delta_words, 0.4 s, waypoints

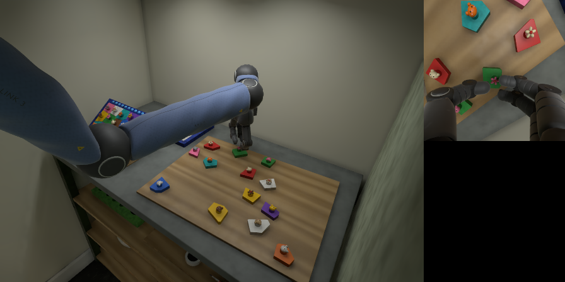R 117 514 785, 1 100 1, -22 0 97, 14, tips 0 -19 158, 15 17 160, -15 17 160. Base. Camera 563, 1 54 84, 100 -2 0

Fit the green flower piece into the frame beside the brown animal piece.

R left 2 down 4 near 1 tipaway 0 open 4t500497500i500503500m500504500 B500500500
